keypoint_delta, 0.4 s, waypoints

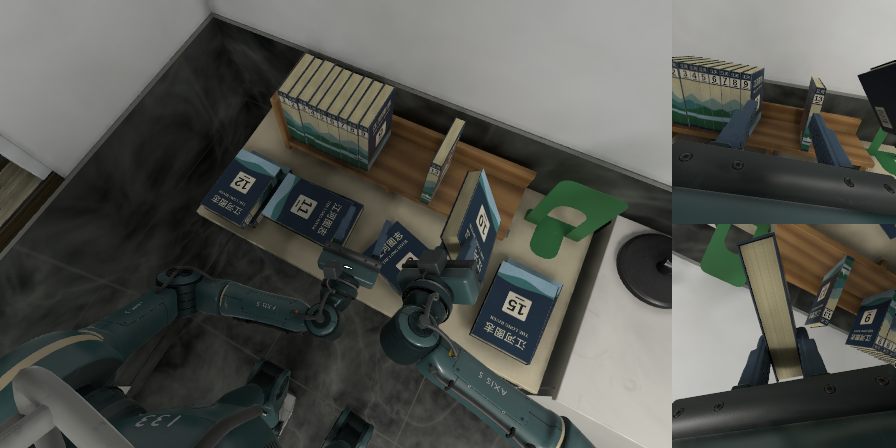R 161 627 213, 49 46 74, -81 56 18, 30. L 16 705 295, 39 -4 92, 92 8 -39, 62. Base. Camera 1695, -6 92 38, 100 7 0

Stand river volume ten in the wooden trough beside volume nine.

R470439539433550511476500504 L533539411480399488474398472 B500500500
